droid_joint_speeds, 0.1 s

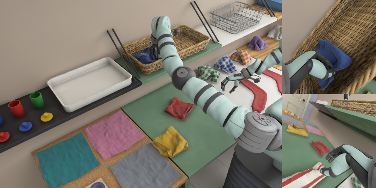R joints 82 80 -106 114 24 1 74, 464 -194 130, 1 35 -94, 75 62 24, 28, tips 13 19 105, 18 59 105, 3 60 106. L joints 100 30 -47 38 100 -113 61, 670 144 366, -30 0 -96, -95 1 30, 4, tips 13 -32 104, 17 -48 105, 4 -48 104. Torso joints 236. Base. Camera -146 796 1028, 64 -42 -65, -58 -81 -4

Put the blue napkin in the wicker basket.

[0.00, 0.00, 0.00, -0.01, 0.00, 0.00, 0.00, 0.65, 0.000, 0.000, 0.000, 0.000, 0.000, 0.000, 0.000, 0.000, 0.000, 0.00, -0.01, 0.00, -0.02, -0.01, 0.01, -0.02, 0.66, 0.000, 0.013, 0.004, 0.000, 0.000, 0.000, 0.000, -0.016, 0.001, 0.000, 0.000, 0.000, 0.00]
